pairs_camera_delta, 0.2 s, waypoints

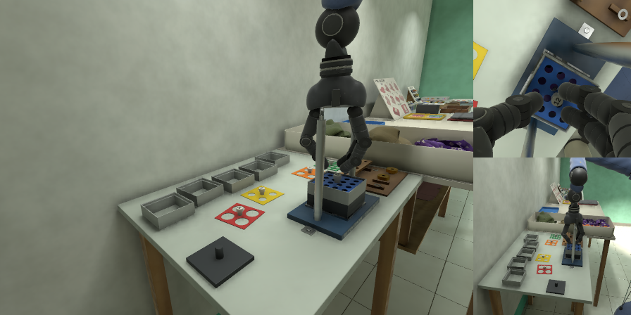R 212 8 521, 9 96 27, 94 1 -35, 18, tips 0 -22 177, 15 16 178, -15 22 179. Camera 286, -6 -95 -29

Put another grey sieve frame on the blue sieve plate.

position x=-33 y=-10 z=+6 rotation rx=+0.0 ry=+0.0 rz=-0.1 grip=+43 thumb thumb_x=+0 thumb_y=-24 thumb_z=+0 index index_x=+0 index_y=+27 index_z=+1 middle middle_x=+0 middle_y=+24 middle_z=+0
